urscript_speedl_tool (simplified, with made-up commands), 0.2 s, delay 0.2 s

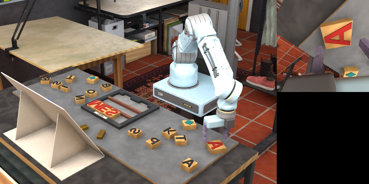R 309 794 1194, 0 100 -1, -97 0 -25, 69. Base. Camera 855, -1 45 89, 100 1 0

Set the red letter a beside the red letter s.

speedl(in_tool([0.007, 0.005, 0.017, 0.00, -0.01, 0.00]), a=5)
rq_move(153)
set_base([0.000, 0.000, 0.00])
